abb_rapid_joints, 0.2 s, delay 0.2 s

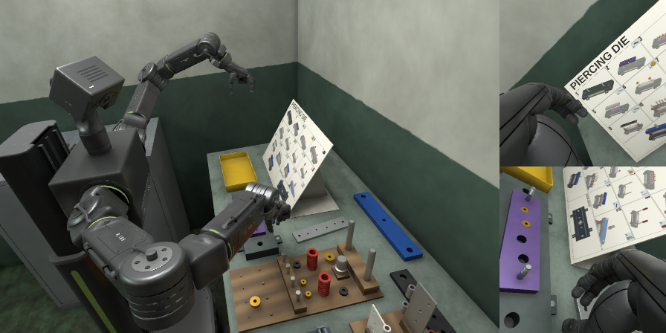R joints 115 59 -118 115 101 -42 -4, 484 -163 93, -1 0 -100, 57 82 0, 22, tips 13 22 105, 20 57 105, 6 56 106, -8 34 56, -18 33 50. L joints 150 62 -121 98 -81 79 -148, 500 328 334, 0 0 -100, -100 0 0, 65, tips 13 0 104, 20 -78 105, 5 -78 105, -8 -34 56, -18 -33 50. Torso joints 609. Base. Camera 357 -743 680, 11 83 -54, 98 -19 -9
T_ROB_R: MoveAbsJ [114.5,58.7,-118.2,115.2,100.9,-41.8,-3.7], vmax, fine, tool0;
T_ROB_R: g_MoveTo 21.7;
T_ROB_R: Set_thumb [12.8,22.1,104.6];
T_ROB_R: Set_index [19.6,56.6,105.5];
T_ROB_R: Set_middle [5.6,56.3,105.7];
T_ROB_R: Set_ring [-8.1,34.1,55.6];
T_ROB_R: Set_little [-17.7,32.6,50.2];
T_ROB_L: MoveAbsJ [150.5,62.2,-120.6,98.4,-80.5,79.0,-147.7], vmax, fine, tool0;
T_ROB_L: g_MoveTo 65.0;
T_ROB_L: Set_thumb [12.6,-0.5,104.4];
T_ROB_L: Set_index [20.5,-78.2,105.2];
T_ROB_L: Set_middle [5.0,-78.0,105.0];
T_ROB_L: Set_ring [-8.5,-33.7,55.5];
T_ROB_L: Set_little [-17.9,-32.9,50.0];
Set_torso [609.2];
Set_base [0.0,0.0,0.0];

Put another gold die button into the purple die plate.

T_ROB_R: MoveAbsJ [106.4,63.8,-110.8,92.7,126.9,-60.1,-56.3], vmax, fine, tool0;
T_ROB_R: g_MoveTo 21.6;
T_ROB_R: Set_thumb [12.1,22.5,104.6];
T_ROB_R: Set_index [19.6,56.7,105.5];
T_ROB_R: Set_middle [5.6,56.3,105.6];
T_ROB_R: Set_ring [-8.1,33.9,54.7];
T_ROB_R: Set_little [-17.5,32.6,50.3];
T_ROB_L: MoveAbsJ [150.5,62.2,-120.7,98.4,-80.6,79.0,-147.7], vmax, fine, tool0;
T_ROB_L: g_MoveTo 65.2;
T_ROB_L: Set_thumb [12.7,0.1,104.4];
T_ROB_L: Set_index [20.4,-78.9,105.1];
T_ROB_L: Set_middle [5.1,-77.9,105.1];
T_ROB_L: Set_ring [-8.6,-33.6,54.9];
T_ROB_L: Set_little [-17.4,-33.0,49.3];
Set_base [0.2,0.0,0.0];
